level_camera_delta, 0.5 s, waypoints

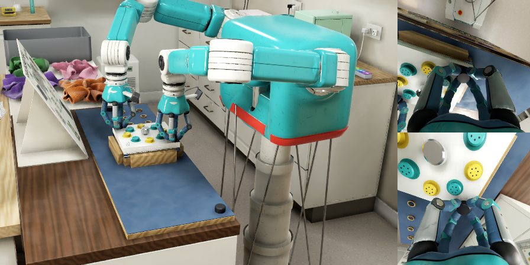R -219 572 1417, 1 100 0, -100 1 4, 18, tips 0 -16 122, 16 0 122, 0 15 122, -16 0 122. L -55 574 1339, 0 100 0, 100 0 -9, 16, tips 0 15 121, 15 0 121, 0 -15 121, -15 0 121. Base. Camera 656, 1 39 92, 100 -3 0

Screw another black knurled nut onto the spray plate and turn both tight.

R500498500501565501485t500511494i484499492m500484492r517500491 L497497499499562500485t500475482i465500470m500535471r534500470 B500500500
